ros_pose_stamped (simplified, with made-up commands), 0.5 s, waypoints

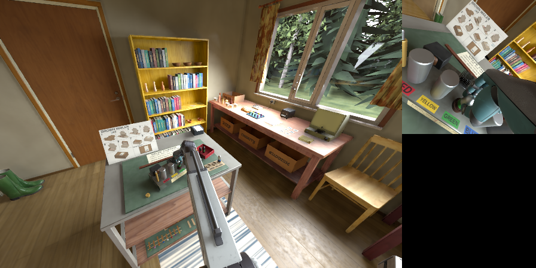R 704 -224 114, 1 0 -100, 100 9 1, 14, tips 14 31 121, 24 58 122, 4 62 123, -8 29 64, -17 31 57. Base. Camera 23 114 798, 67 -54 -51, -63 -78 0
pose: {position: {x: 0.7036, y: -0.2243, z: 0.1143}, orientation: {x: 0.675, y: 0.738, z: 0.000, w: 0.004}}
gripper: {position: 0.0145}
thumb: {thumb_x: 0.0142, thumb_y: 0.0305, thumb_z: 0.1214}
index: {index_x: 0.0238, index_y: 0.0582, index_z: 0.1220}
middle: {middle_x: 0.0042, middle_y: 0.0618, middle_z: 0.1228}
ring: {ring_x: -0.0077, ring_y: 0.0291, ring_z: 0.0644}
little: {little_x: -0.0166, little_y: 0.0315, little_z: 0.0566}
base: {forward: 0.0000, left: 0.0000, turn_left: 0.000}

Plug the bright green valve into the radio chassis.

pose: {position: {x: 0.7022, y: -0.2240, z: 0.0977}, orientation: {x: 0.675, y: 0.738, z: 0.000, w: 0.002}}
gripper: {position: 0.0004}
thumb: {thumb_x: 0.0183, thumb_y: 0.0607, thumb_z: 0.1076}
index: {index_x: 0.0210, index_y: 0.0438, index_z: 0.1171}
middle: {middle_x: 0.0049, middle_y: 0.0443, middle_z: 0.1150}
ring: {ring_x: -0.0080, ring_y: 0.0294, ring_z: 0.0633}
little: {little_x: -0.0158, little_y: 0.0314, little_z: 0.0572}
base: {forward: 0.0001, left: 0.0000, turn_left: 0.000}
